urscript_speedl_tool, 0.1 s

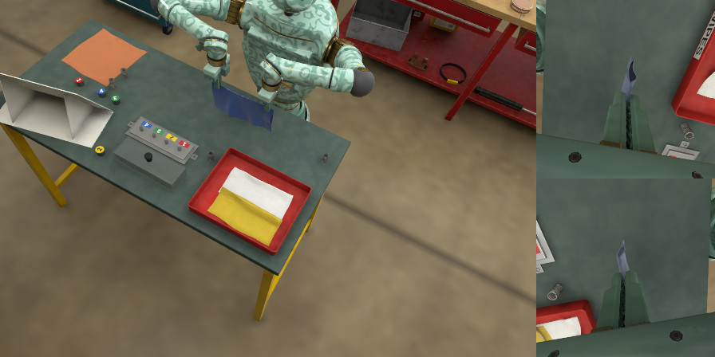R -83 1224 1148, 1 100 1, 45 -1 89, 2. L 110 1223 1048, 1 100 2, -44 2 -90, 2. Base. Camera 2271, 8 85 52, 100 -9 0

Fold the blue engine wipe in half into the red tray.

speedl(in_tool([0.000, 0.000, 0.000, 0.00, 0.00, 0.00]), a=5) # right
rq_move(252) # right
speedl(in_tool([0.000, 0.000, 0.000, 0.00, 0.00, 0.00]), a=5) # left
rq_move(251) # left
set_base([0.005, 0.266, 0.02])
